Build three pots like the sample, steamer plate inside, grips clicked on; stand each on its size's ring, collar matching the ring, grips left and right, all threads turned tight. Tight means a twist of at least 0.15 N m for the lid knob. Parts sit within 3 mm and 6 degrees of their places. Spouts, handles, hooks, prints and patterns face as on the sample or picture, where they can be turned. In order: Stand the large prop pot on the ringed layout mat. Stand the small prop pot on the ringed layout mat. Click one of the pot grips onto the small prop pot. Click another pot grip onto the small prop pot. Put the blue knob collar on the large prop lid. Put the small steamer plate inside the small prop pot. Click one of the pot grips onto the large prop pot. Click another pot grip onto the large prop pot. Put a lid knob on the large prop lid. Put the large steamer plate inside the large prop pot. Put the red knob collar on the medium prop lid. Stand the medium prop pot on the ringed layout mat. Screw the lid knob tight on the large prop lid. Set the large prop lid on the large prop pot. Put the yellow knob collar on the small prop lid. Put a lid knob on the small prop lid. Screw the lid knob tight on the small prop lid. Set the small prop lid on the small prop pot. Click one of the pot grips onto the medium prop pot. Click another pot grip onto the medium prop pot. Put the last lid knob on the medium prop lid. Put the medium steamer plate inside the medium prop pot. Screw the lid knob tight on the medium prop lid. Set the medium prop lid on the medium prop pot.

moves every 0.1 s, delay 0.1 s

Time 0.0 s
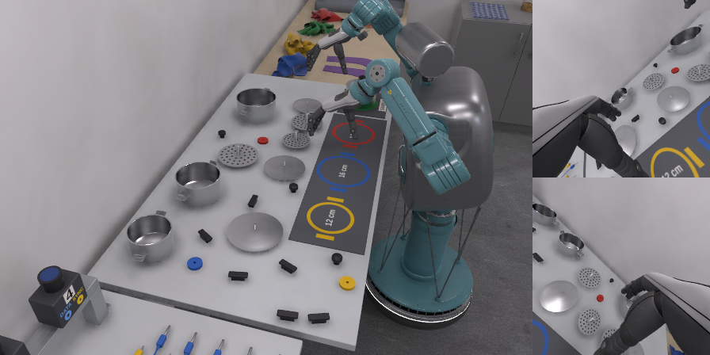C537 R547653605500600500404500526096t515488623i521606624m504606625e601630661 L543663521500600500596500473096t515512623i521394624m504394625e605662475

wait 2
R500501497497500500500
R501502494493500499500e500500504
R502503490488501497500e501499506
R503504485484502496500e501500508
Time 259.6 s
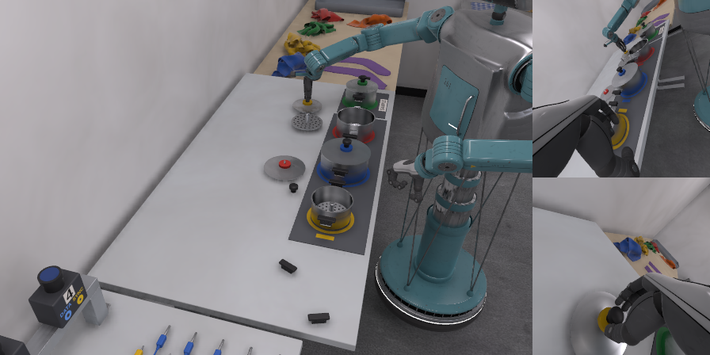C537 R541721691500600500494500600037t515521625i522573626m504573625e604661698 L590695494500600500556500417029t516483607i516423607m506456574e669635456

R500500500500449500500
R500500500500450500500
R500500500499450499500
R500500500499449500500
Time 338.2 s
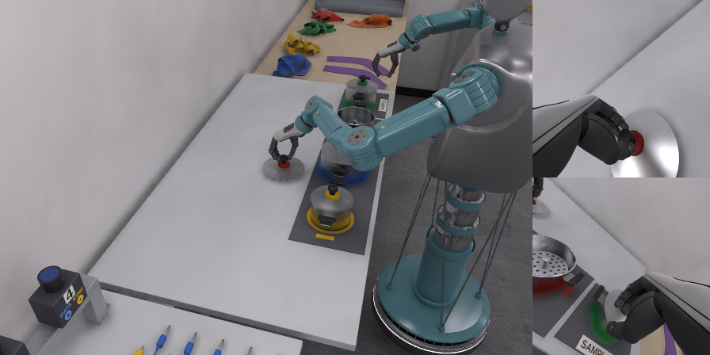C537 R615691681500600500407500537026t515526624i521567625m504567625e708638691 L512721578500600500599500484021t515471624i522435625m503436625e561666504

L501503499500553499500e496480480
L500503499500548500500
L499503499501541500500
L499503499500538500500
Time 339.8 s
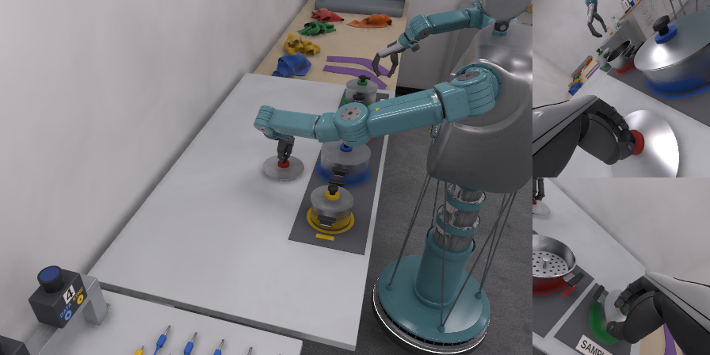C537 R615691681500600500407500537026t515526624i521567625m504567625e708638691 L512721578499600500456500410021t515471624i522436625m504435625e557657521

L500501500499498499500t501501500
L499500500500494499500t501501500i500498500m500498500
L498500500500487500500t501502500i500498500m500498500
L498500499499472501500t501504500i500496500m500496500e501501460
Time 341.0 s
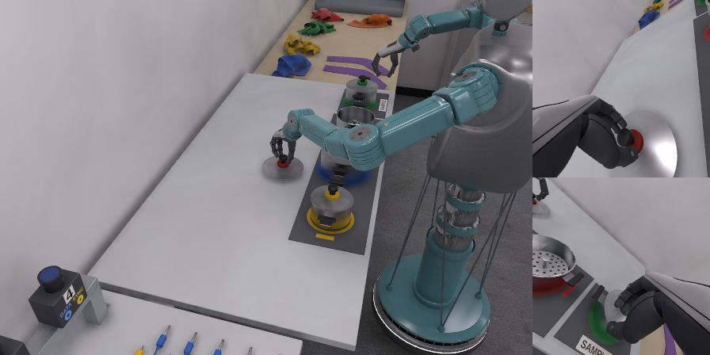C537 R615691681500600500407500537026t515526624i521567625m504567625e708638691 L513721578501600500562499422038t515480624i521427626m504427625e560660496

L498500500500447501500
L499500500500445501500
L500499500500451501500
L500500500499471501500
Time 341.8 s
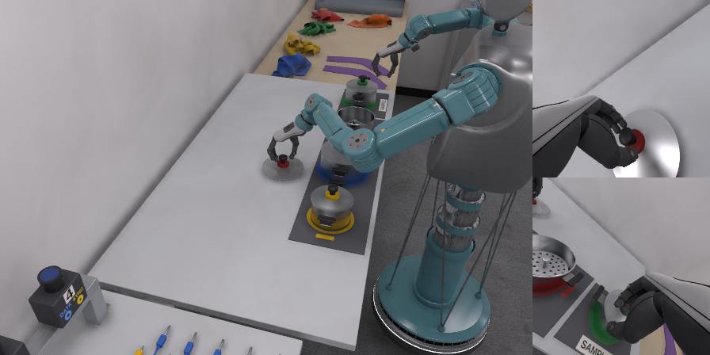C537 R615691681500600500407500537026t515526624i521567625m504567625e708638691 L512721578500600500600500509038t515480624i521427626m504427625e563671510

L498500500500482500500t500495500i500506500m501505500
L498500500500467500500i500506500m500505500e501501533
L500500501500458500500t500496500i500506500m500505500
L501500501499464500500t500496500i500506500m500505500
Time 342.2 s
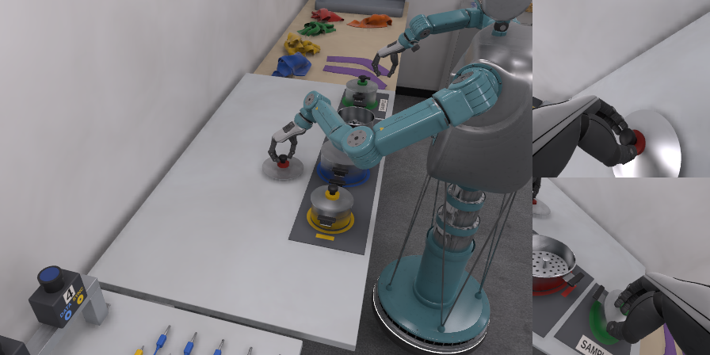C537 R615691681500600500407500537026t515526624i521567625m504567625e708638691 L511721577500600501594500534029t515476624i521432626m504431625e563672518

L501500500499476500500t500501500i500501500m500505500
L500500499500487500500m500505500
L500501499500495500500m500505500
Lt501493499i500506499m500501500
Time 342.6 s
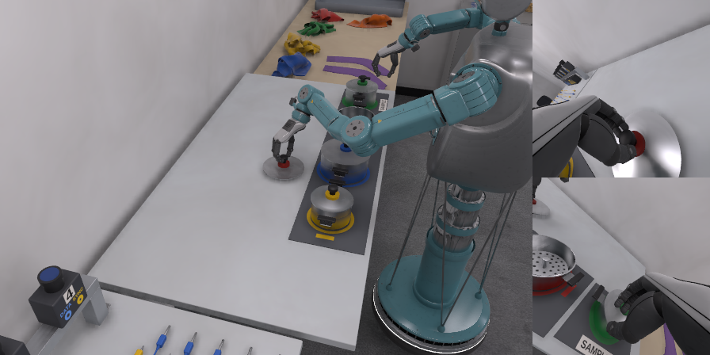C537 R615691681500600500407500537026t515526624i521567625m504567625e708638691 L512721578500600500574500567025t515476624i521435626m504437625e565671529

L500500501t502484496i499511497m500502498
Lt502481496i499512497m500503498
L500500500500501500500t502480495i499513496m500504498
L500502500t502481495
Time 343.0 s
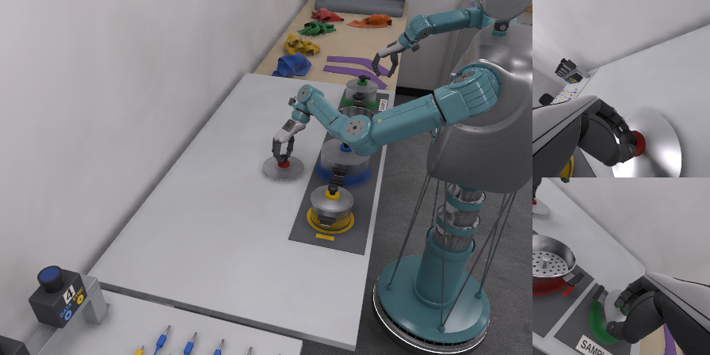C537 R615691681500600500407500537026t515526624i521567625m504567625e708638691 L512721578500600500574500568022t515474624i521437626m504438625e565671530

L500503500500505500500
L499503500500522500500t502481494i499514495m500505498
L499503499500542500500t502478493i499516494m500506497e494500455
L500503499500552500500t502476492i499517493
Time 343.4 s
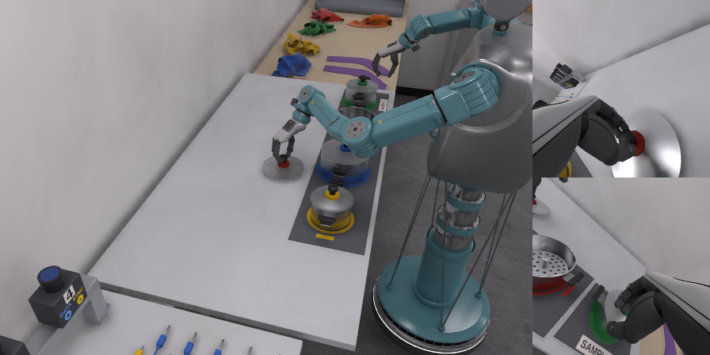C537 R615691681500600500407500537026t515526624i521567625m504567625e708638691 L511721578500600500582500557021t515473624i521436626m504438625e565672526

L501503499500555499500t502474491i499518493m501506497
L501503499500555499500
L501503498500555500500t502475492e497484459
L501503498500552500500
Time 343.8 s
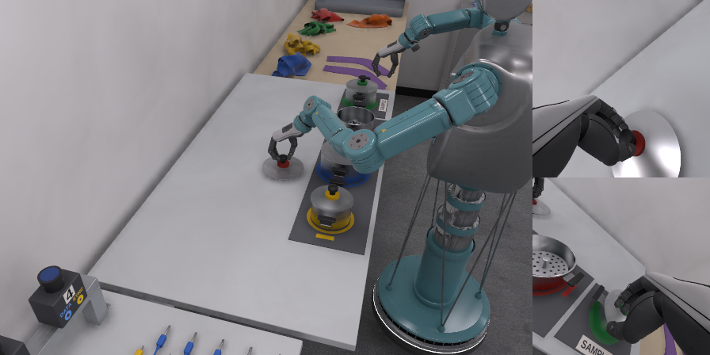C537 R615691681500600500407500537026t515526624i521567625m504567625e708638691 L511721578500600500599500484021t515473624i521436625m504438624e563669505

L501503498500550499500e495480479
L500503499500546499500
L500503498500542500500
L499503498500539500500
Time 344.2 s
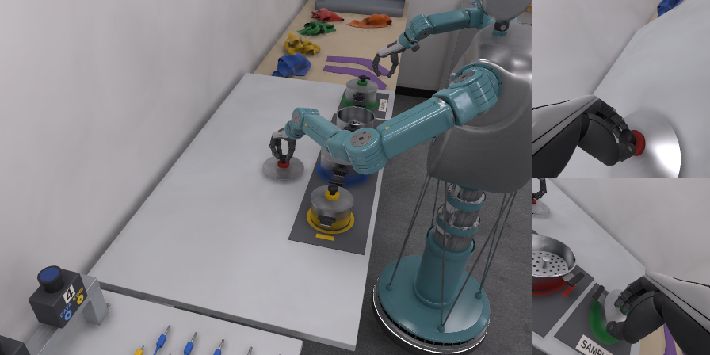C537 R615691681500600500407500537026t515526624i521567625m504567625e708638691 L512721578500600500564499423021t514473624i521436625m504438624e561661496

L499503498500539500500
L499503499500540500500
L499503500500540500500
L500503500500537500500
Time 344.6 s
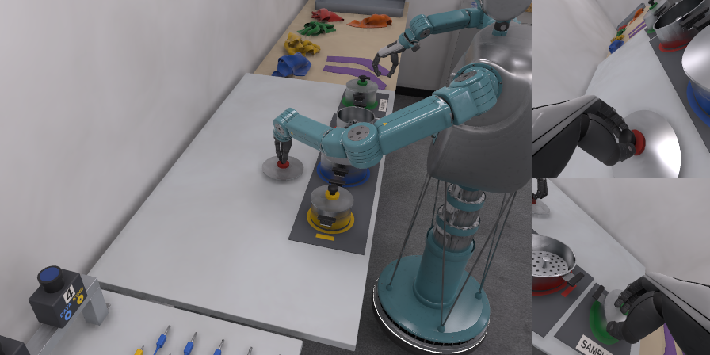C537 R615691681500600500407500537026t515526624i521567625m504567625e708638691 L511721577500600500513500401021t515473624i521436625m504438624e559660502

L500503500500534500500
L500503500500532500500
L500502500500523500500
hold
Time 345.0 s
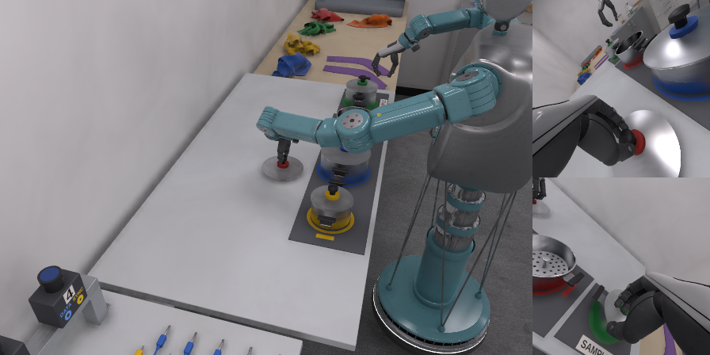C537 R615691681500600500407500537026t515526624i521567625m504567625e708638691 L511721578500600500464500407021t515473624i521436625m504438624e557659519

hold
hold
L501502500500498500500t502479493i500516494m500505498
L501502500500497500500t501491498i500507498m500502499
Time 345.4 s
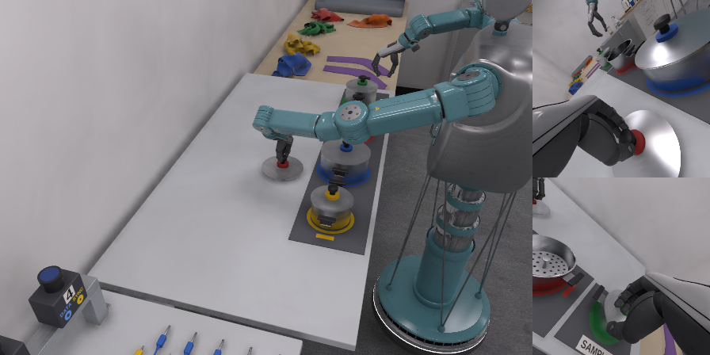C537 R615691681500600500407500537026t515526624i521567625m504567625e708638691 L511721578500600500456500410021t515473624i521436625m504438624e557657524

Lt500501500i500499500m500499500
L500501499500498499500m500499500
L499500499500494499500t500501500i499498500m500498500
L499500498500486500500t501502500i499498500m500498500
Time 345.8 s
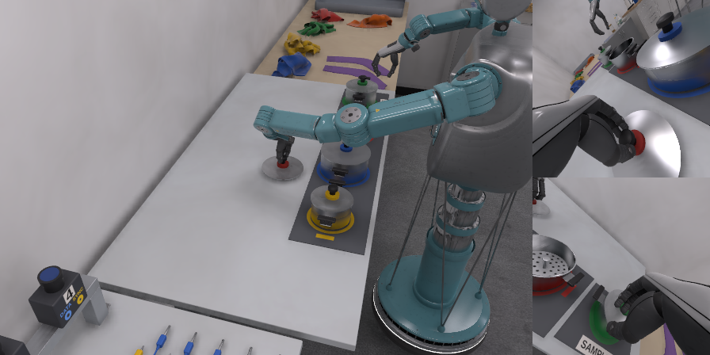C537 R615691681500600500407500537026t515526624i521567625m504567625e708638691 L511721578500600500459500409024t514475624i521435626m504437625e557658522

L499500498499473501500t501504500i499495500m500495500e501505457
L499500498500462500500t501506500i500492500m500492500
L501500500501458500500t500504500i501494500
L501500500501458500500t500501500i501497500m500496501
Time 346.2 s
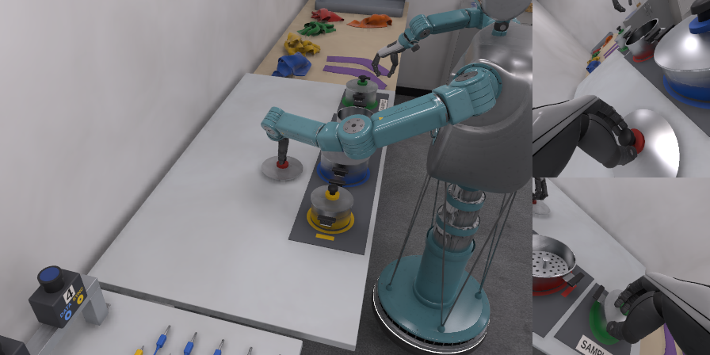C537 R615691681500600500407500537026t515526624i521567625m504567625e708638691 L511721577500600499493499400033t515479624i520429626m504431625e558660507

L502499501501459500500e506502476
L502499502501459499500e510514486
L501500502501457500500e514527497
L499500500500454500500e515531507
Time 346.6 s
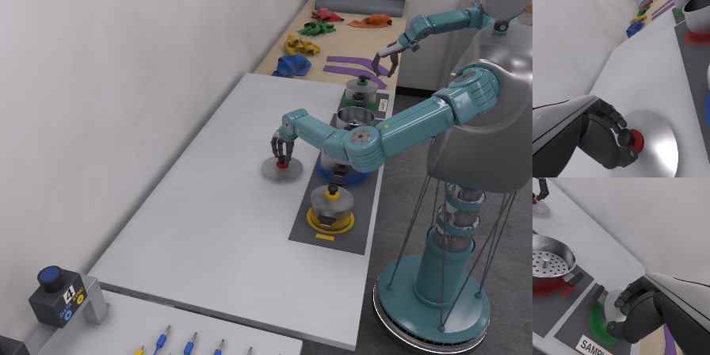C537 R615691681500600500407500537026t515526624i521567625m504567625e708638691 L512721577500600499550499414038t515480624i521426626m504427626e561662496

L498500499500449501500
L499500500500446501500
L499500500500445501500
L500500500500455500500
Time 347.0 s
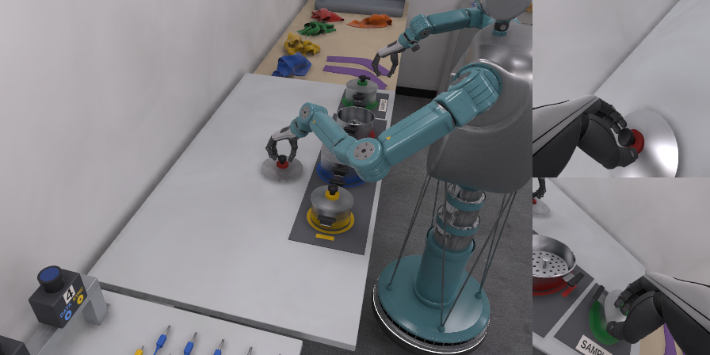C537 R615691681500600500407500537026t515526624i521567625m504567625e708638691 L511721577500600500595500467038t515480624i521426626m504427626e566673502

L500500500499475500500
hold
hold
hold
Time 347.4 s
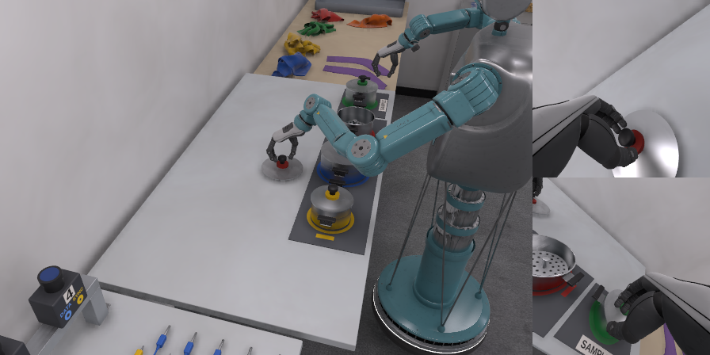C537 R615691681500600500407500537026t515526624i521567625m504567625e708638691 L511721577500600500600500509038t515480624i521426626m504427626e567676512

hold
hold
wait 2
L500500500500492500500t500495500i500506500m500506500
L500500500500482500500
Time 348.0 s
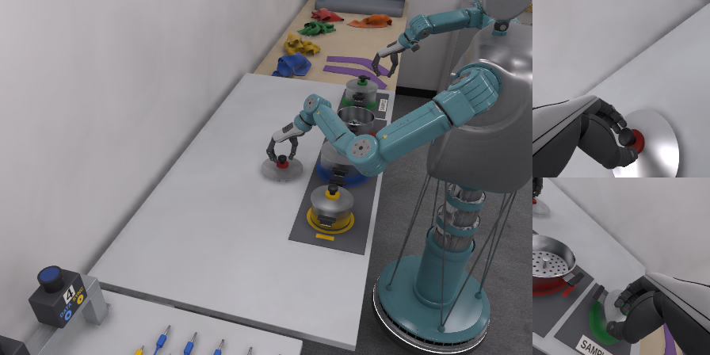C537 R615691681500600500407500537026t515526624i521567625m504567625e708638691 L511721577500600500600500509038t515479624i521426626m504427626e567676512

L499500501500468500500t500495500i500506500m500506500
L499500501500458500500t500496500i500506500m500506500e502497544
L501500501500463500500t500496500i500506500m500506500
L501500500499476500500t500501500i500502499m500501499
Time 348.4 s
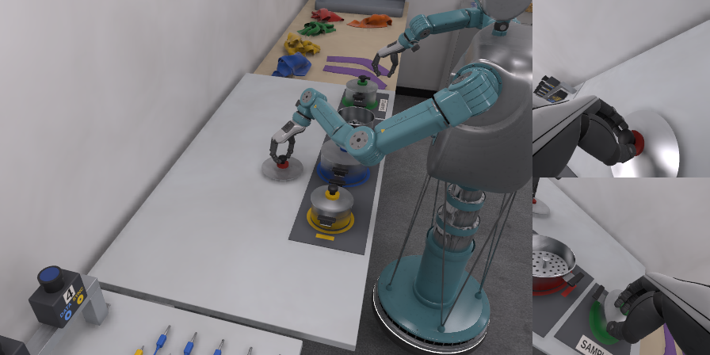C537 R615691681500600500407500537026t515526624i521567625m504567625e708638691 L511721577500600500584500554025t515474624i521434626m504435626e568677524

L500500499499487500500t502490498i499506498m500503498
Lt503480494i499511496m500505497
L500500500500498501500t503473491i499515495m501508497
Lt503476492i499516495
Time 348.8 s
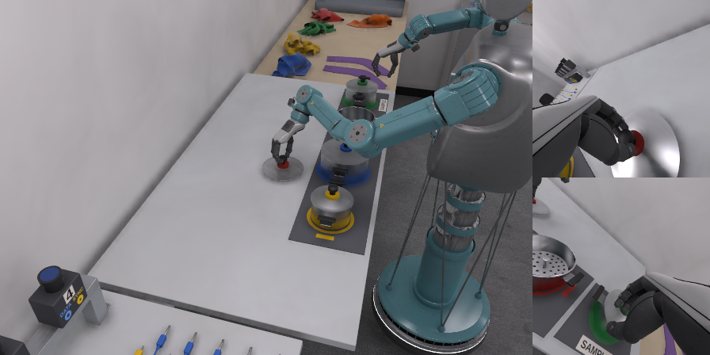C537 R615691681500600500407500537026t515526624i521567625m504567625e708638691 L511721577500600500573500568022t515472624i521435625m504436625e568675532

L500500500500501500500t503476492i499517494m501509497
L500500500500502500500m500509497
L500502500500502500500
L500503500500505500500
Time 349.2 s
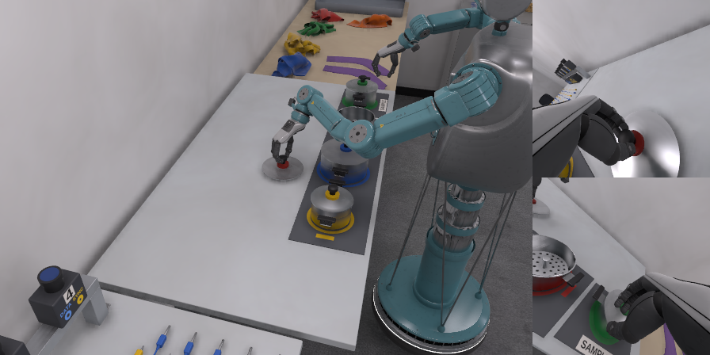C537 R615691681500600500407500537026t515526624i521567625m504567625e708638691 L511721577499600500574500567021t515472624i521436625m504437625e568675532

L500503500500522499500
L500503500500542499500
L500503499500552500500e495501444
L500503499500555500500
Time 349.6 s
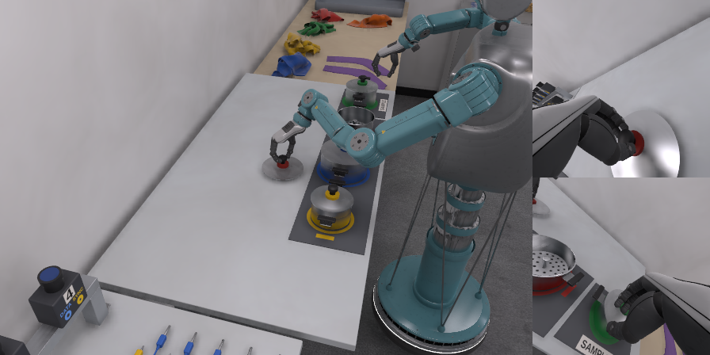C537 R615691681500600500407500537026t515526624i521567625m504567625e708638691 L511721577500600500594500533021t516472624i521436625m504437625e568677523

L500503499500555499500
L500503499500555499500t501475491m501507497
L500503499500555500500
L501503499500555500500e491477477
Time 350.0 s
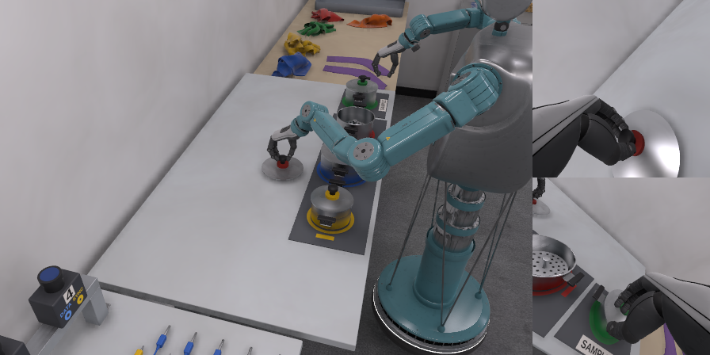C537 R615691681500600500407500537026t515526624i521567625m504567625e708638691 L511721577500600499590500456021t516472624i521436625m504437625e566673503

L500503499500550499500
L499503498500545499500
L499503498500542500500
L499503499500543500500
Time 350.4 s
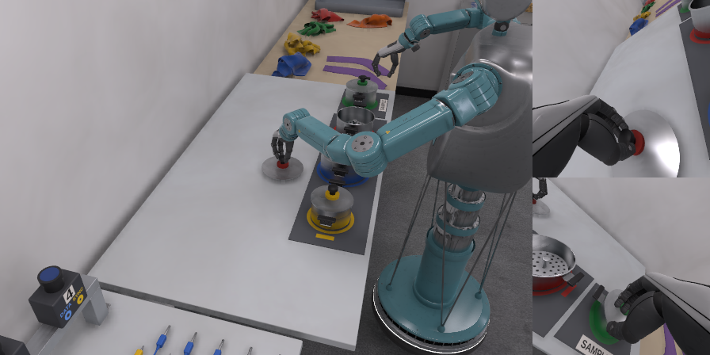C537 R615691681500600500407500537026t515526624i521567625m504567625e708638691 L511721577500600499541499409021t516472624i521436625m504437625e562665497

L499503499500543499500
L499503500501539499500
L499503500501534500500
L500503500500532500500
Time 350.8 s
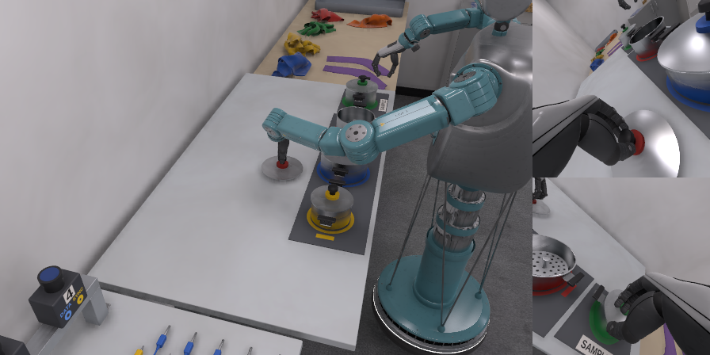C537 R615691681500600500407500537026t515526624i521567625m504567625e708638691 L511721577500600500484500401021t516472624i521436625m504437625e559664509

L500503500499527500500
L501503500499515500500
hold
L500503500500501500500
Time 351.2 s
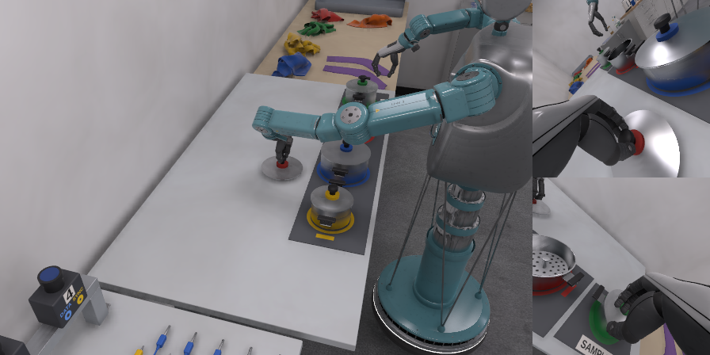C537 R615691681500600500407500537026t515526624i521567625m504567625e708638691 L511721577500600500456500410021t515472624i521436625m504437625e558659525

hold
hold
hold
L501503500500498500500t500485496i500510497m500505499
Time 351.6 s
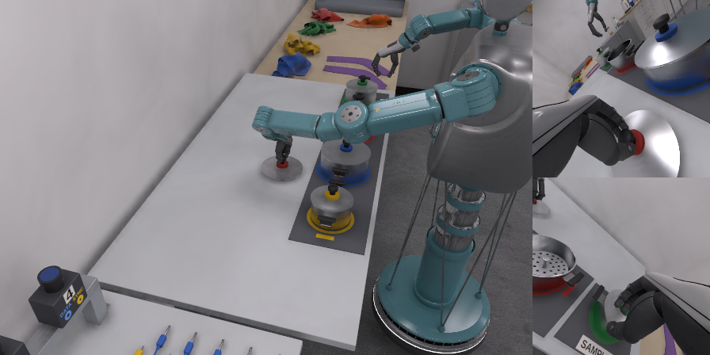C537 R615691681500600500407500537026t515526624i521567625m504567625e708638691 L511721577500600500456500410021t515472624i521436625m504437625e558658526

L501502500500496500500t500497500i500502500m500501500
Lt500501500i500499500m500499500
L500501499499498500500t501501500i499498500m500498500
L499501499499494500500t501501500i500498500m500498500
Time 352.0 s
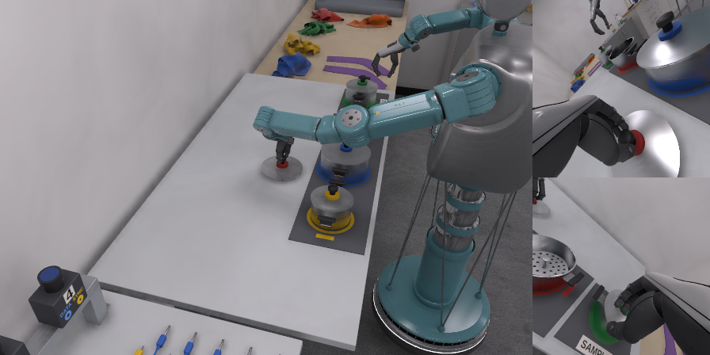C537 R615691681500600500407500537026t515526624i521567625m504567625e708638691 L511721577500600500459500409024t515474624i521435625m504436625e558660523

L498500499500487500500t501502500i500497500m500497500
L498500499500474500500t500506500i500493500m500492500
L499499499500463500500t500505500i500493500e506509451
L501499499501457500500i500496500
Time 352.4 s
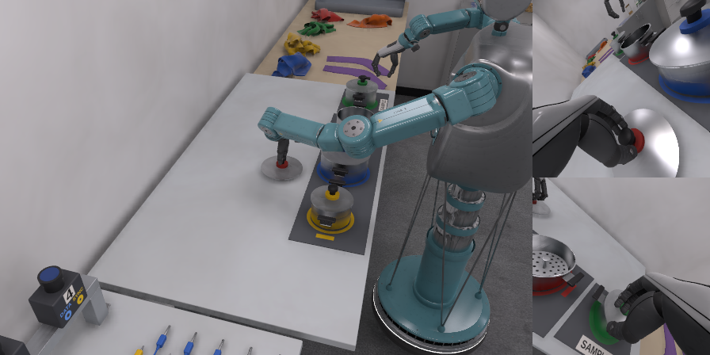C537 R615691681500600500407500537026t515526624i521567625m504567625e708638691 L510722577500600499485499401034t515478624i521429625m504430625e558663514

L502500500501456500500t500501500
L502500502501455500500e513515477
L502500503501453500500e519529492
L500500501501451500500e521535504
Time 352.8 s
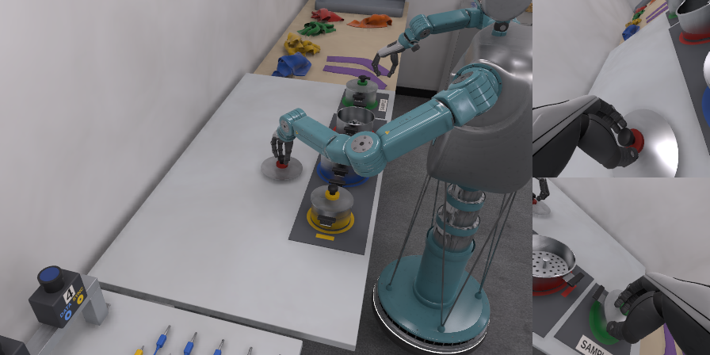C537 R615691681500600500407500537026t515526624i521567625m504567625e708638691 L511722577500600499547499412038t515480624i521426625m504427625e562666498

L499499499501448500500
L499500499500446500500
L499500500500445500500
L500500501500447500500
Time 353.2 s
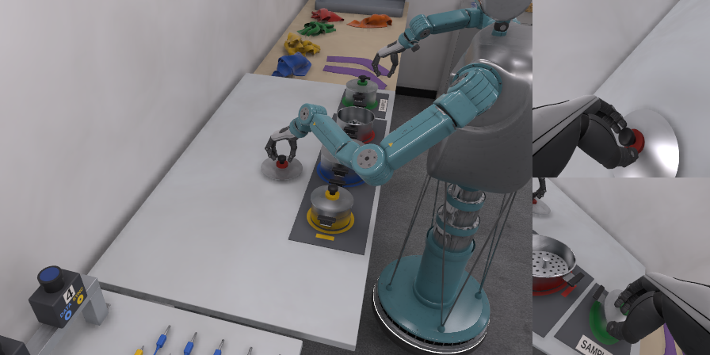C537 R615691681500600500407500537026t515526624i521567625m504567625e708638691 L511721577500600500594500467039t515480624i521426625m504427625e569678503

L500500500499464501500
L500500500
L500501499499497500500
hold
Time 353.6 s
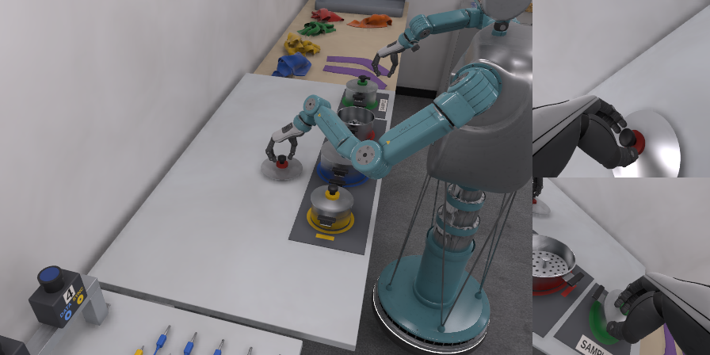C537 R615691681500600500407500537026t515526624i521567625m504567625e708638691 L511721577499600500600501508039t515480624i521426625m504427625e571682514

L501500501499499499500t500498500i500503500m500502500
L501500501499493499500t500495500i500505500m500505500
L500500500500485500500i500505500m500505500
L499500500500470500500t500496500i500505500m500505500
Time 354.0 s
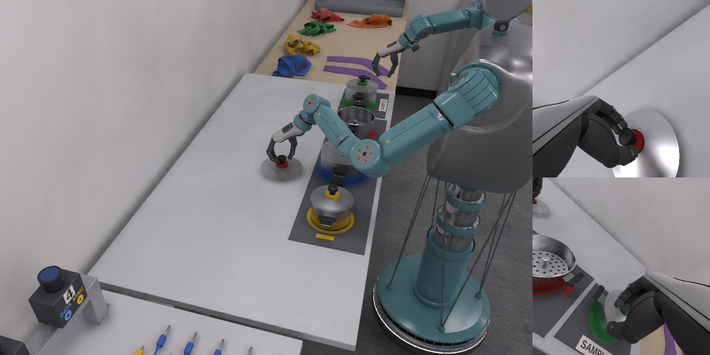C537 R615691681500600500407500537026t515526624i521567625m504567625e708638691 L511721577500600500599500515032t515477624i521430626m504430625e571682516

L500500501500457500500t500496500i500505500m500505500
L501500501500462500500t500496500i500505500m500505500
L501500500499475500500t500499500i500501500m500505500
L501501499499487500500t500497499i500503499m500501499
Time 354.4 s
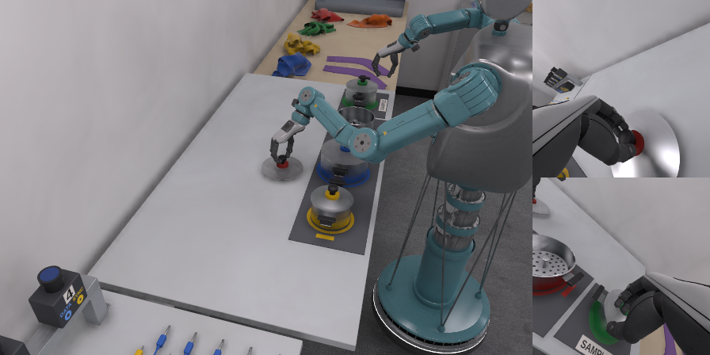C537 R615692681500600500407500537026t515526624i521567625m504567625e708638691 L511721577500600500579500561024t515474625i521434626m504436626e572680531

L500501500500494500500t501487496i499509497m500503498
L500500501500498500500t502480494i499513496m500505497
L500500500
hold
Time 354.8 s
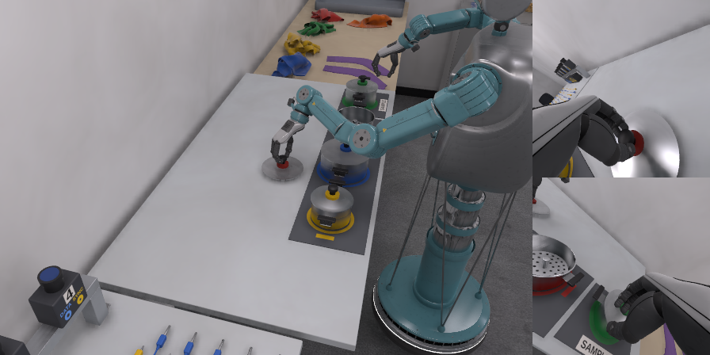C537 R615691681500600500407500537026t515526624i521567625m504567625e708638691 L511721577500600500573500568022t515472624i521436625m504436625e572679535

L500500500500501500500t503481495i499513496
L500501500500502500500m501506498
L500503500500504500500
L500503500500520500500t502480494i499514496
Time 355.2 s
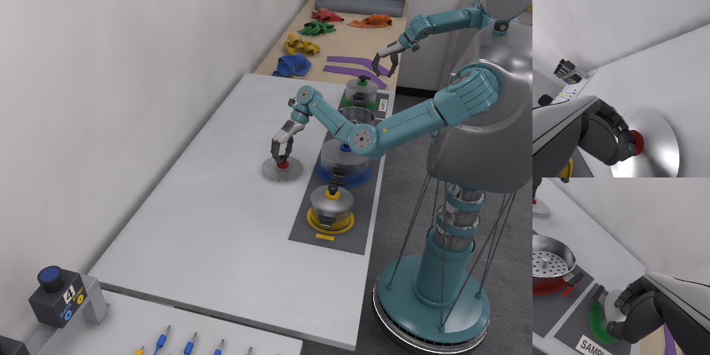C537 R615691681500600500407500537026t515526624i521567625m504567625e708638691 L511721577500600500575500566021t515472624i521436625m504437625e572679535

L499503500500540500500t502477493i499516495m500507498e497509456
L500503499500552500500t503475491i499517494
L500503499500555499500
L501503499500555499500
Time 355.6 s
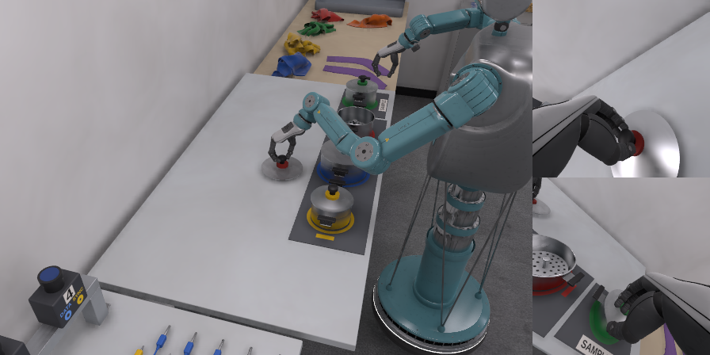C537 R615691681500600500407500537026t515526624i521567625m504567625e708638691 L511721577499600500599501516021t516472624i521436625m503437625e571682520

L501503499500555500500t502476492
L500503499500555500500
L500503499500555499500
L500503499500552499500e486476485
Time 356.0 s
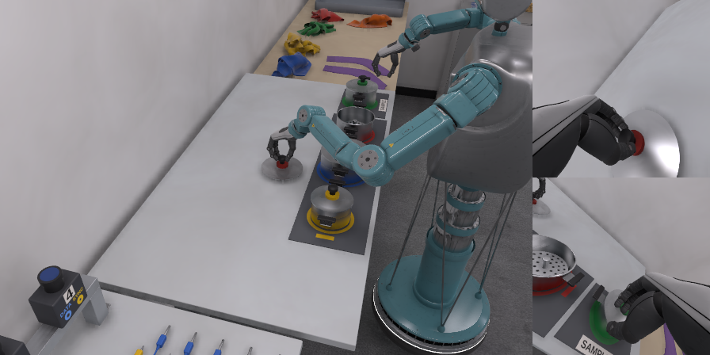C537 R615691681500600500407500537026t515526624i521567625m504567625e708638691 L511721577500600499581500441021t516472624i521435625m503437625e569678502

L500503499500548500500
L499503499500546500500
L499503499500546499500t500476492
L499503499500545499500
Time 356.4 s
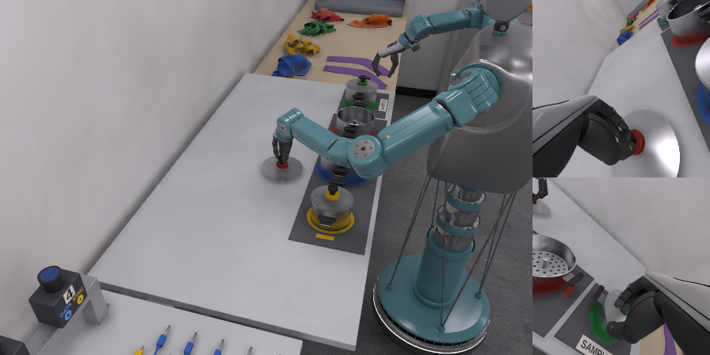C537 R615691681500600500407500537026t515526624i521567625m504567625e708638691 L511721577499600499524499403021t516472624i521435625m503437625e564670501

L500503500500539500500
L500503500500533500500
L500503500500530500500
L500503501500524500500
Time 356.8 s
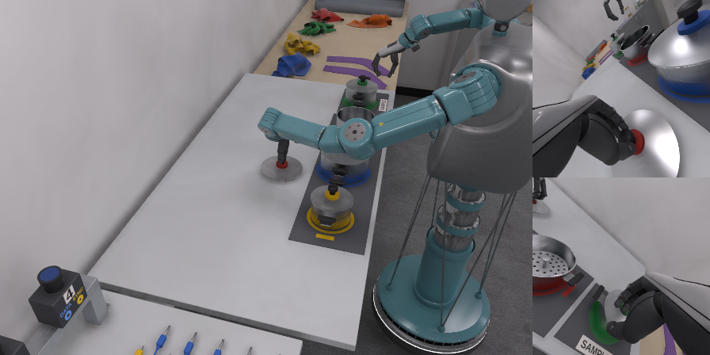C537 R615691681500600500407500537026t515526624i521567625m504567625e708638691 L511721577500600500471500404021t516472624i521435625m503437625e559665515

L501503501500513500500
L501503500
hold
hold
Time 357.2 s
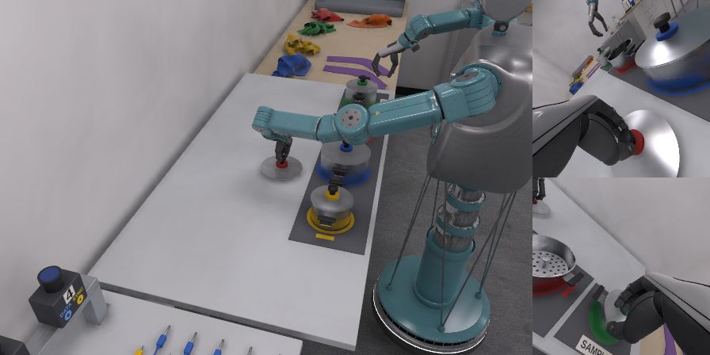C537 R615691681500600500407500537026t515526624i521567625m504567625e708638691 L511721577499600501456500410021t515472624i521435625m503437625e558660526

L500503499499498499500t500486496i500510497m501504498
L500503499499497499500t500499500i500501500m500501500
L501502499t500501500i500499500m500499500
L501501499500498500500t500501500i500499500m500499500
